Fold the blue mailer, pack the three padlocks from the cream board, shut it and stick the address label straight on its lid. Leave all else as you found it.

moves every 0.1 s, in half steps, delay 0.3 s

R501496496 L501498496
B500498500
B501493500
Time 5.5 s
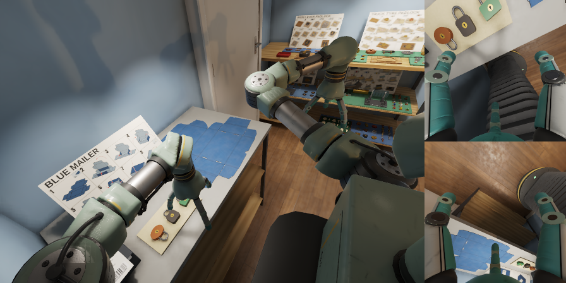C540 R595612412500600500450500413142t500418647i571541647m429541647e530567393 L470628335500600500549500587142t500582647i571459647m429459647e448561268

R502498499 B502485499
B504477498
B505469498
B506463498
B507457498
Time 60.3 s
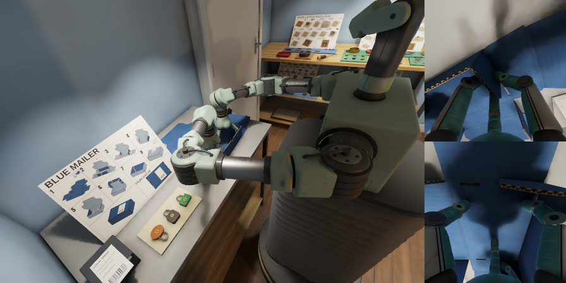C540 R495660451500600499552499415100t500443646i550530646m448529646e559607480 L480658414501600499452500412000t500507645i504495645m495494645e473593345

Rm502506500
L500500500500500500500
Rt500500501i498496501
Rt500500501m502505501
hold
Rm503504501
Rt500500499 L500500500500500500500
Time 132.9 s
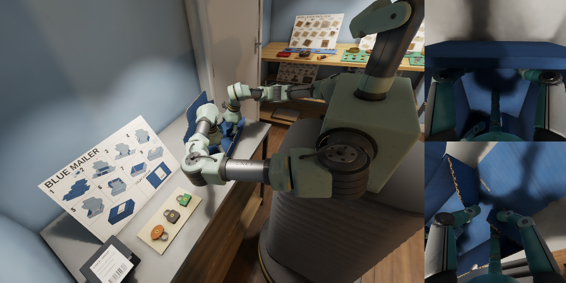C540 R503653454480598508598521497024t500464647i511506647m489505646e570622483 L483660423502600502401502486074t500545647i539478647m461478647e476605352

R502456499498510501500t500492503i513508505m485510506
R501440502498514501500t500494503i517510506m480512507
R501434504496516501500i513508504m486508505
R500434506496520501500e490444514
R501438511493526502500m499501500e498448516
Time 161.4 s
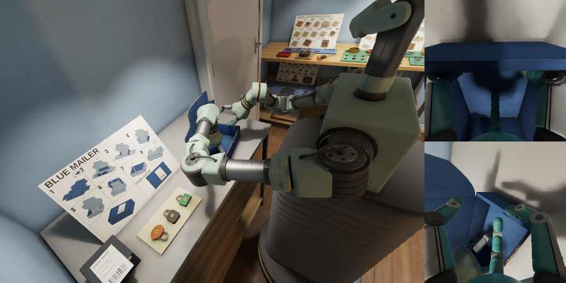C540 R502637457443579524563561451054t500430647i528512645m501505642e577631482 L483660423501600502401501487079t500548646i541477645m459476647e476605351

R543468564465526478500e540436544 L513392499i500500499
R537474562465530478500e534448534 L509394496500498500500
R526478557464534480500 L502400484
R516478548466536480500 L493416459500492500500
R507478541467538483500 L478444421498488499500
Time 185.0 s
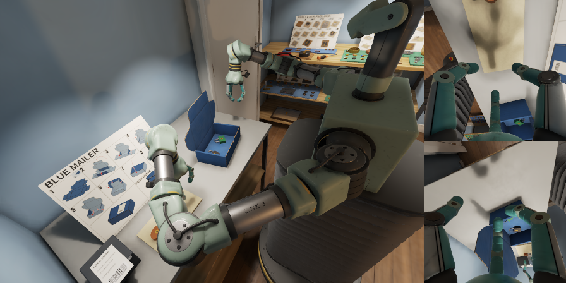C540 R512622485486598487514490402054t500430647i528512645m501505642e584593499 L451638357501600500403501523067t500542646i536479646m464479646e475594292

L417514392499516502500
L441510422499512502500
L468504456
hold
hold
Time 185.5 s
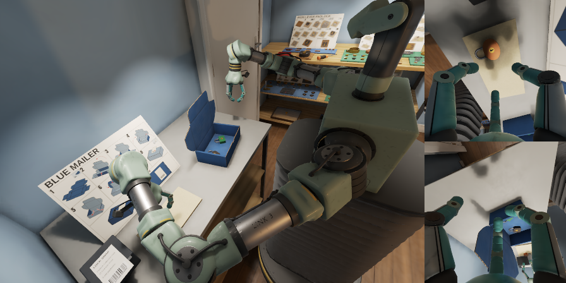C540 R512622485486598488514490402054t500430647i528512645m501505642e584593499 L433641334501600501406501535067t500542646i536479646m464479646e480597283

hold
hold
hold
hold
L503496503
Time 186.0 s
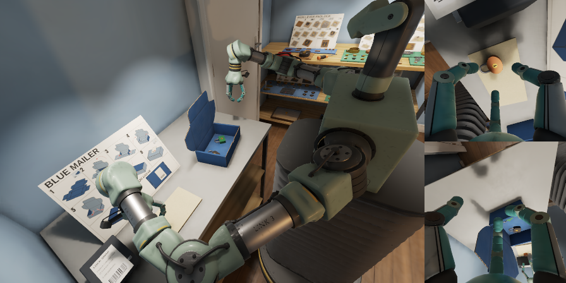C540 R512622485486598488514490402054t500430647i528512645m501505642e584593499 L429642329500600500407500537067t500542646i536479646m464479646e480598282

hold
hold
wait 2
L504526499
L506554500e502538507
L506572500
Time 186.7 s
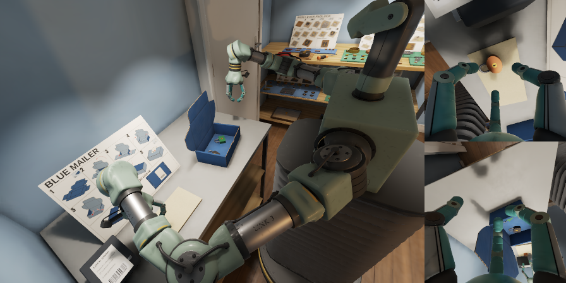C540 R512622485486598488514490402054t500430647i528512645m501505642e584593499 L429642329500600500407500537067t500542646i536479646m464479646e480598282

L504568499
L504558501500500500500
L504546501
L504530501
hold
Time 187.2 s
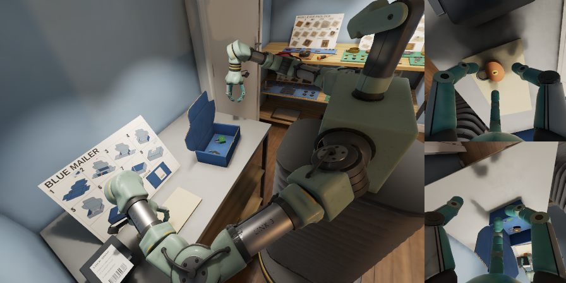C540 R512622485486598488514490402054t500430647i528512645m501505642e584593499 L429654329500600500407500537067t500542646i536479646m464479646e481605282

hold
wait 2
Lt500495500i496502500m504503500
hold
hold
Lt500495500i496502500m504502500
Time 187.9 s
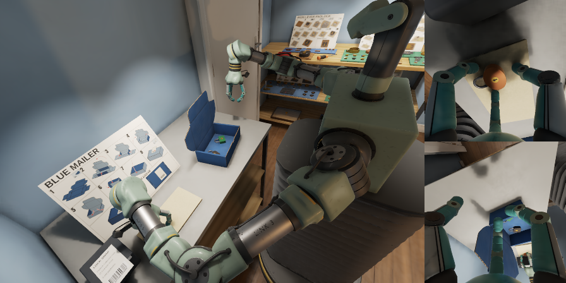C540 R512622485486598488514490402054t500430647i528512645m501505642e584593499 L429658329500600500407500537067t500542646i536479646m464479646e482607282

Lt500495500i496502500m504502500
Lt500495500i496502500m504502500
Lt500495500i496502500m504502500
Lt500495500i497502500m504502500
Lt500495500i497502500m504502500
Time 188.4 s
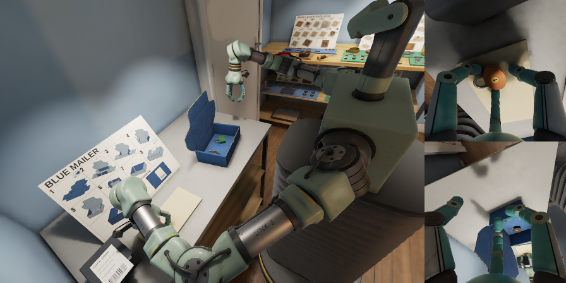C540 R512622485486598488514490402054t500430647i528512645m501505642e584593499 L429658329500600500407500537053t500534646i530482646m470483647e482607282

Lt500495500i497502500m500500499
Lt500495500i497502500m499500500
Lt500495500i501500500
Lt500497499i496503499m506504499
Lt500491496i488507495m514508495
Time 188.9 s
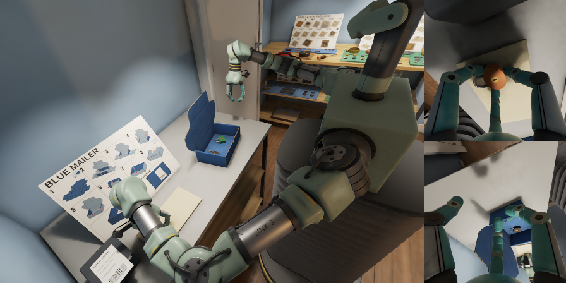C540 R512622485486598488514490402054t500430647i528512645m501505642e584593499 L429658329500600500407500537044t500526647i526485646m472484646e482607282

Lt500486493i479512491m522512491
Lt500490495i485509494m515508494
L502482501t500489495i484509493m516509493
L504458501t500487494i482511492m518510492
L515436514t500485494i480512491m520511491
L533428538500496500500
L554432567500494500500
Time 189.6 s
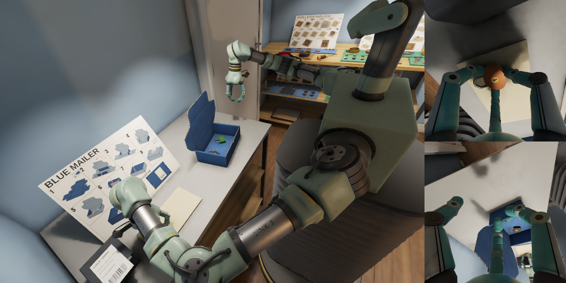C540 R512622485486598488514490402054t500430647i528512645m501505642e584593499 L429658329500600500407500537040t500525646i525485646m474485646e482607282

L573446590500494500500
L583456606500492500500
L590464612500492500500
L590466612501492498500
L592468612501492498500
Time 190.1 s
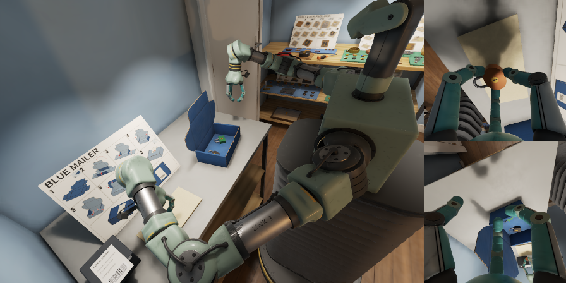C540 R512622485486598488514490402054t500430647i528512645m501505642e584593499 L439645342500600500406500534040t500524646i525486646m474485646e479600285

L590468610501492498500
L592466610500492500500
L590466612500492500500
L589468613500490500500
L587472615501490498500e480476611
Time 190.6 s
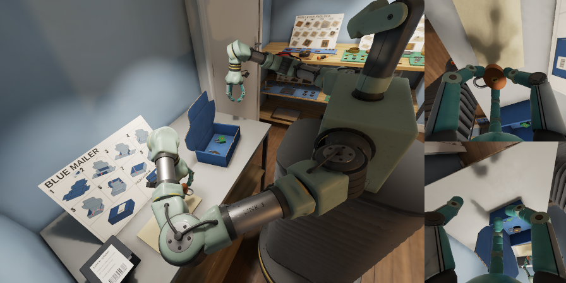C540 R512622485486598488514490402054t500430647i528512645m501505642e584593499 L454640362500600500404500529040t500524646i525486646m474485646e475596294

L584476618501492498500e485480622
L577482621500492500500
L572488625500492500500
L567492628500492500500
L564496631502492501500
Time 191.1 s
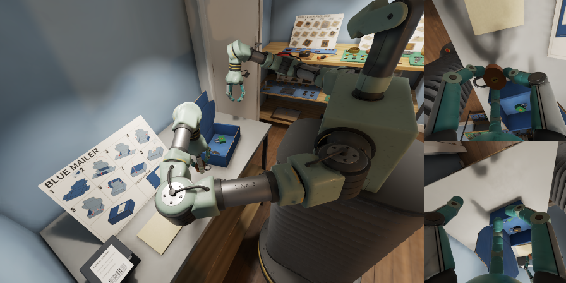C540 R512622485486598488514490402054t500430647i528512645m501505642e584593499 L473635388500600500403500523040t500524646i525486646m474485646e470589319

L562498631502492501500
L562498631502492501500e532500639
L559504626502492501500e539508631
L555514619502492501500e545522624
L545536595e540534596
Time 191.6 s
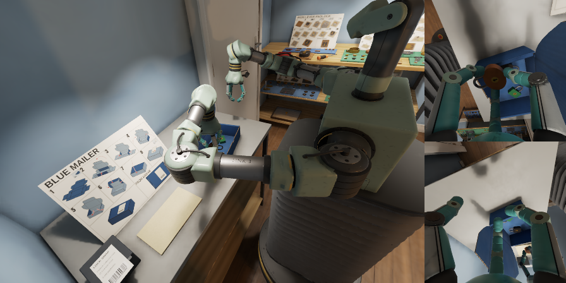C540 R512622485486598488514490402054t500430647i528512645m501505642e584593499 L484634411500600499402500518040t500524646i525486646m474485646e471586340

L529558562e532552567
L514578531
L503586511
L499582502
L499570498
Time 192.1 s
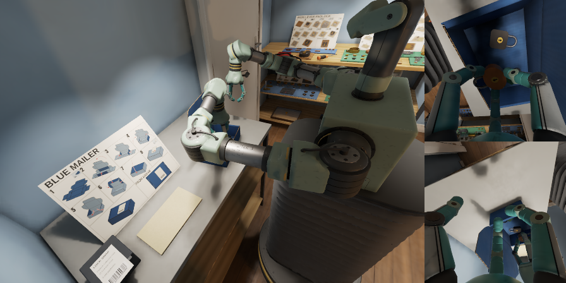C540 R512622485486598487514489402054t500430647i528512645m501505642e584593499 L493641432500600499401500514040t500524646i525486646m474485646e479590363

L501556498
L501544496
L501530496
L501516496
Li481513490
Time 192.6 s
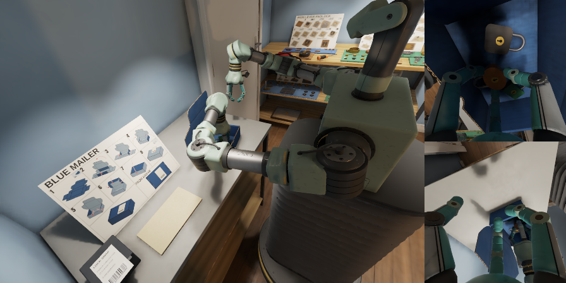C540 R512622485486598487514489402054t500430647i528512645m501505642e584593499 L493656433500600500401500514040t500524646i525486646m474485646e481602364

hold
hold
hold
hold
L499496496
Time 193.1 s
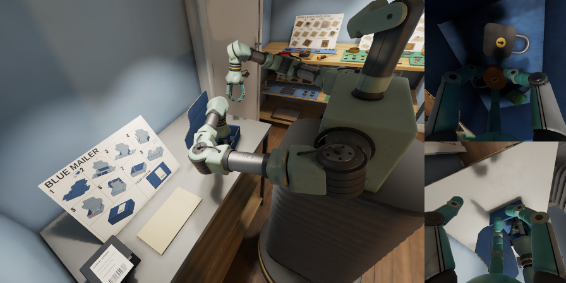C540 R512622485486598487514489402054t500430647i528512645m501505642e584593499 L493660433500600500401500514040t500525646i525486646m474485646e481606363

hold
L500496494
L499496496
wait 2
R490490497501486504500t500511500i504507501m485506504 L501494496t501489496i485509494m515508495
R480486499502472507500t500521500m466514504 L501490496t500496499i495503499m505503499
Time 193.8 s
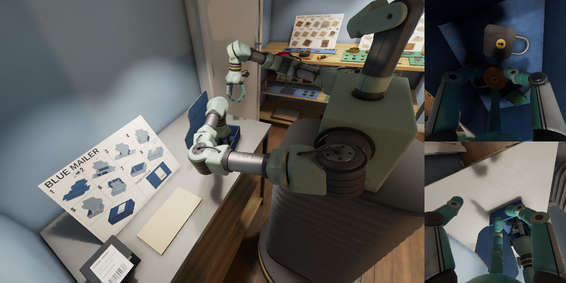C540 R512622485486598487514489402054t500430647i528512645m501505642e584593499 L492660432500600500401500514040t500525646i525486646m474485646e481606363

R471480498504460509500i504506501 L501484496t500501500i501500500m499500500
R469480498504454509500t500515499 L501474498t500502500i502499500m498499500
R468478497504452509500t500511499m490504500 L501450498t500503499i502499499m497498499
R469478500506452510500t500504500m497501500 L503426497t500504500i503498500m497498500
R467476499505454512500t500506499i490494497m509494497 L503406497t500510500i505496500m495497500
R469478500505454512500t500503500i501500500m499500500e462492481 L502398494500498500500
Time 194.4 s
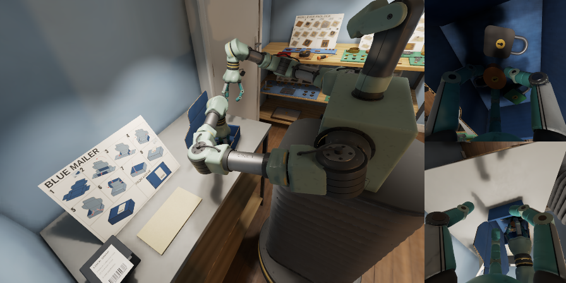C540 R508620485484598486532491406064t500451647i532519646m471518647e581593497 L492658432500600500401500514044t500527646i527485646m472484647e481604363

R468478497505454512500t500505500i502501500e464486482 L494396486502496499500
R468478497505454512500e468486481 L484398469506490500500t500503500i502499500
R468478497507454512500 L463412438513480499500e468454427
R468476497507454512500t500501500 L444428410519470499500
R468478497507454512500e461492475 L431444388523464498500
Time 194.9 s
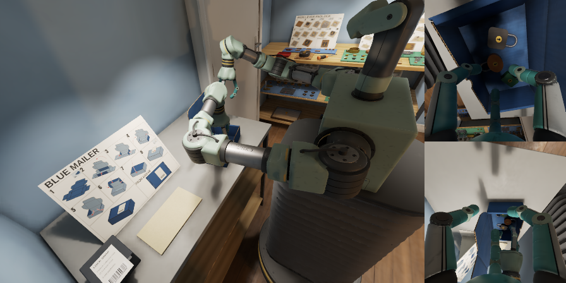C540 R501616486482597483561497421057t500460646i530517646m470517646e574592494 L492641432500600501401500513058t500536646i532482646m468481646e479591363

R468476497507454512500e461486475 L425448380526462497500
R467476499507454512500e466482474 L425448380526470497500
R471480498507456512500 L427448387523482498500
R480484499504468509500 L434446401518506501500
L439446419515526506500
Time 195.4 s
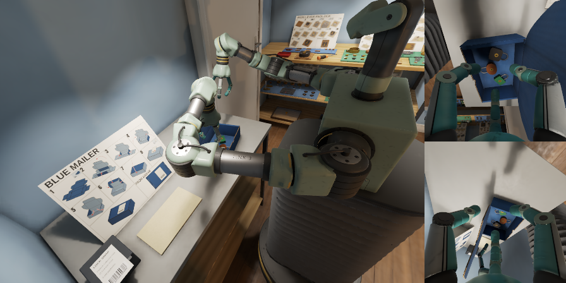C540 R494612486480596481583506444060t500462646i533519646m467519647e568589490 L481627416499599513400500494060t500538646i533481646m467481646e472584341

L447448438509540511500
L451452453507546512500
L450460472505546514500
L448468492505548514500e499514512
L445474510503548513500e497516532
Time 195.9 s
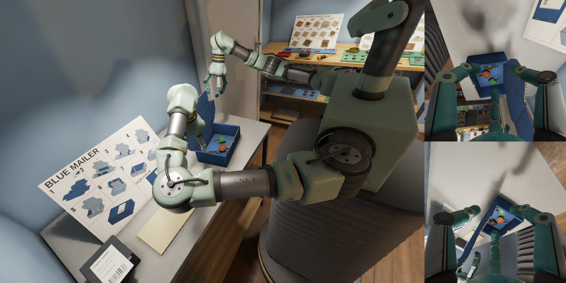C540 R490610486479595479592512462060t500462646i533519646m467519647e564587487 L468617398499596526400499498060t500538646i533481646m467481646e470584316

L446480523503546513500e497516549
L461486521502532509500
L480492513500518506500
hold
hold
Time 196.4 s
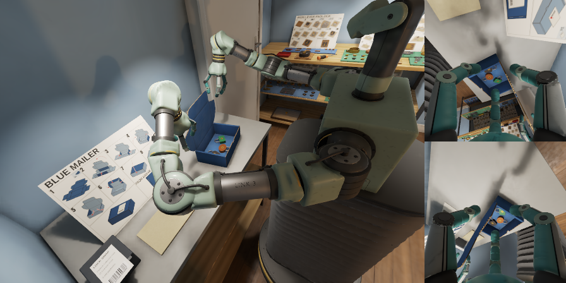C540 R490610486479595479592512462060t500462646i533519646m467519647e563587487 L457611396500596530405490530060t500538646i533481646m467481646e470586317

hold
hold
hold
hold
L504498501
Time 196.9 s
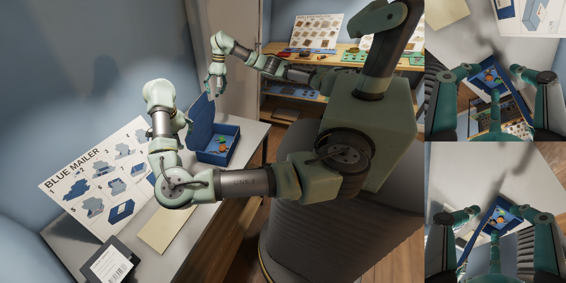C540 R490610486479595479592512462060t500462646i533519646m467519647e564587487 L454610398500596530408488537060t500538646i533481646m467481646e470586320

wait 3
R499508489t500504500i497499500m504498500 L506508508t500497500i497502500m503502500
R495518482i496498500 L510518517t500496500i496502500m504502500
R491526473t500505500m504498500 L514526525
R489528470t500504500i496498500m504498500 L515528527t500496500i496502500m504502500
R490528468500498500500t500504500i497498500m504498500 L515528529t500496500i496502500m504502500
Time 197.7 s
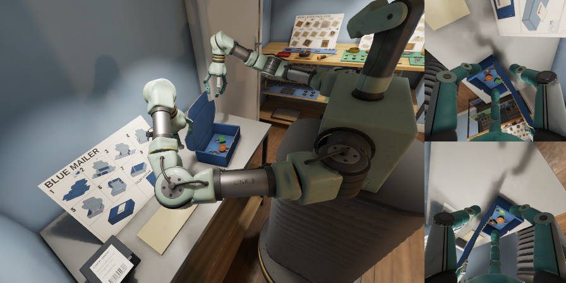C540 R490610485479595479592512462057t500463646i532518646m469518647e563588487 L454611399500596530408488537057t500536646i532482646m468482646e470586320

R490528468t500504500i497498500m504498500 L515530527
R491526471t500504500i497498500m504498500 L514526525t500496500i497502500m504502500
R494522476t500504500i497498500m504498500 L511520520t500496500i497502500m504502500
R496514484t500504500i497498500m504498500 L507512512i497502500
Rt500504500i497498500m504497500 L507506506t500496500i497502500m503502500
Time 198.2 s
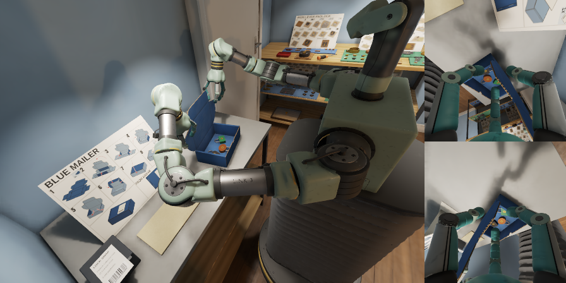C540 R487617479479595479592512463044t500470646i527515646m474515646e562593486 L457617404500596529408488537045t500531646i526485646m474485646e470591324

Rt500504500i497498500m504497500 Lt500496500i497502500m503502500
R503498497t500504500i497498500m504497500 Li497502500m503502500
Rt500504500i497498500m504498500 Lt500496500i497502500m504502500
Rt500504500i497498500m504498500 Li497502500m504502500
Rt500504500i497498500m504498500 Lt500496500i497502500m504502500
